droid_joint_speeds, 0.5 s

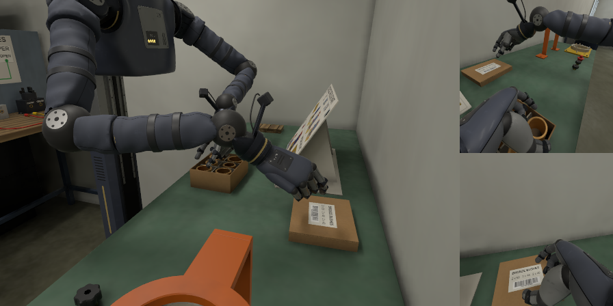R joints 21 34 -26 88 38 -40 58, 628 -215 109, 24 62 -75, 93 -37 -1, 35, tips 15 12 124, 15 82 125, 6 43 74, -10 41 65, -22 39 59. L joints 50 32 -99 110 28 -24 77, 318 -92 83, -40 -53 -75, -80 60 -1, 42, tips 14 -7 124, 15 -83 126, 6 -45 62, -10 -43 56, -22 -42 51. Torso joints 777. Base. Camera 674 -796 385, -34 88 -34, 93 36 -1

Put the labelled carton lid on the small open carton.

[0.01, -0.50, 0.14, -0.14, -0.95, -0.21, 0.56, 0.59, 0.000, 0.000, 0.000, 0.000, 0.000, 0.000, 0.000, 0.000, 0.000, 0.000, 0.000, 0.000, 0.000, 0.000, 0.000, 0.04, 0.02, 0.02, 0.08, 0.04, -0.07, 0.01, 0.65, 0.002, -0.015, 0.000, 0.000, 0.007, -0.002, 0.000, 0.004, 0.022, 0.001, 0.003, 0.014, -0.001, 0.002, 0.012, 0.000, 0.000, 0.000, 0.000]
